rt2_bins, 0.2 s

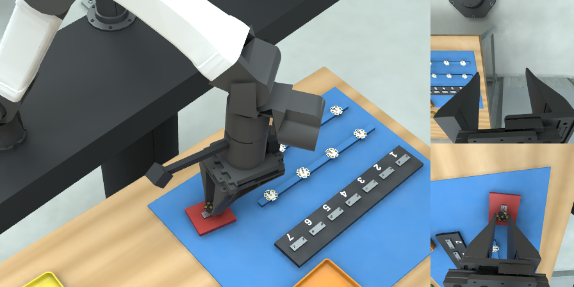R 371 -158 31, 0 -1 -100, -96 29 0, 19. L 305 296 199, 1 -4 -100, 0 100 -4, 75. Camera 781 -595 874, -44 47 -76, 71 71 3

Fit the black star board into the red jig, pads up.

0 128 128 126 128 128 128 196 128 128 128 128 128 128 0
